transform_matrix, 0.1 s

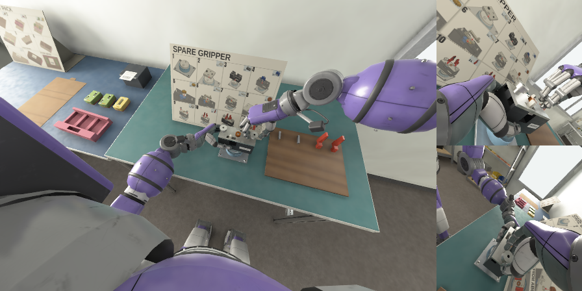R 376 -31 992, 0 0 -100, -7 100 0, 27, tips 15 26 124, 24 68 125, 6 68 125, -10 41 65. L 380 46 920, -3 -98 -19, -100 3 0, 50, tips 15 -14 124, 21 -79 126, 5 -79 125, -12 -79 122. Base. Head 15 61. Camera 84 17 1403, 47 13 -87, 26 -97 0
right matrix: -0.998 -0.068 0.002 0.376 -0.068 0.998 -0.001 -0.031 -0.002 -0.001 -1.000 0.992; gripper: 0.027; thumb: 0.015 0.026 0.124; index: 0.024 0.068 0.125; middle: 0.006 0.068 0.125; ring: -0.010 0.041 0.065
left matrix: -0.011 -0.999 -0.033 0.380 -0.192 0.035 -0.981 0.046 0.981 -0.004 -0.193 0.920; gripper: 0.050; thumb: 0.015 -0.014 0.124; index: 0.021 -0.079 0.126; middle: 0.005 -0.079 0.125; ring: -0.012 -0.079 0.122
base: 0.000 0.000 0.000
head: 0.262 1.065

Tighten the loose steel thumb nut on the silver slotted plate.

right matrix: -0.891 -0.453 0.004 0.376 -0.453 0.891 -0.001 -0.031 -0.003 -0.003 -1.000 0.992; gripper: 0.028; thumb: 0.015 0.025 0.124
left matrix: -0.008 -0.999 -0.035 0.379 -0.195 0.036 -0.980 0.046 0.981 -0.001 -0.195 0.918; gripper: 0.035; thumb: 0.016 -0.050 0.114; index: 0.020 -0.057 0.121; middle: 0.005 -0.068 0.123; ring: -0.012 -0.073 0.121
